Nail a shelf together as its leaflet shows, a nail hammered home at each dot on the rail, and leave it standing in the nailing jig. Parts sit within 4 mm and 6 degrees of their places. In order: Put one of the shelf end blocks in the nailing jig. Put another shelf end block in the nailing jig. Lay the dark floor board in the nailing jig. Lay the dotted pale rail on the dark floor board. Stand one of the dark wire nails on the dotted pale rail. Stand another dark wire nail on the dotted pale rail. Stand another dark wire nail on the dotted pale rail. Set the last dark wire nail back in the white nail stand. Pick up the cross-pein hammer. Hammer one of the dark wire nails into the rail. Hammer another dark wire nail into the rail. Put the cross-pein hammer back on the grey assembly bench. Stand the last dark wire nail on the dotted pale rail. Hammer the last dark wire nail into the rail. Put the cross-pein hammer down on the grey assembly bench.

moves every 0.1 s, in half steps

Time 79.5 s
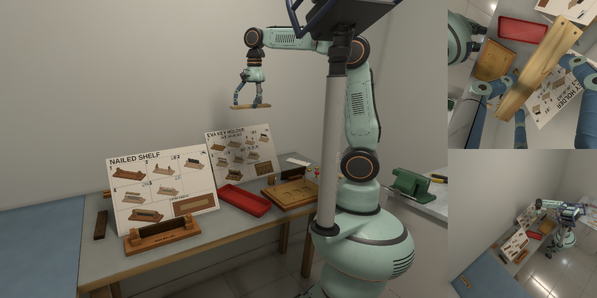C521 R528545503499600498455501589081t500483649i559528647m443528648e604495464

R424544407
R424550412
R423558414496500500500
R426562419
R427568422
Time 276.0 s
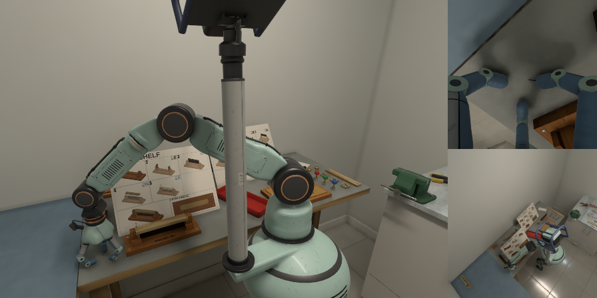C521 R398657411500600500567500574043t500470633i525515632m474515633e466542417

hold
hold
hold
hold
R500504504
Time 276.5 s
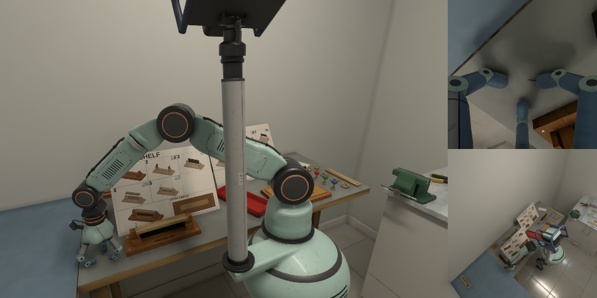C521 R398657411500600500567500574043t500470633i525515632m474515633e466542417

R499504508
R498504510
R500504511i503502503
R500504511
R500504511
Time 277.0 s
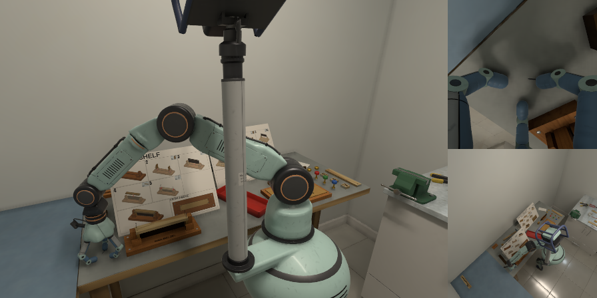C521 R397657414500600500567500574042t500470633i525514632m474515633e466542418

R499504513
R500504511i504503503
R500504506
hold
hold
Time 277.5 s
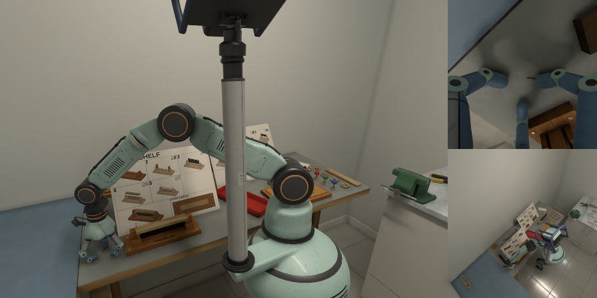C521 R397657416500600500567500574043t500470633i525514633m474515633e466542419

R500500500i504503503
R500496500
R500494500
R502492501i502502501
R500490500i499500499
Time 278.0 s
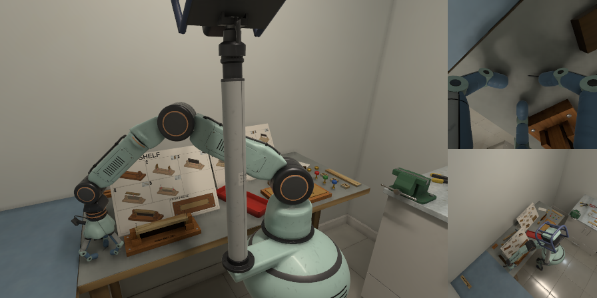C521 R397656416500600500567500574046t500470633i529517635m474515633e467541420

R500490500i497498498
Ri497498498
hold
Ri499499499
hold
R500496500
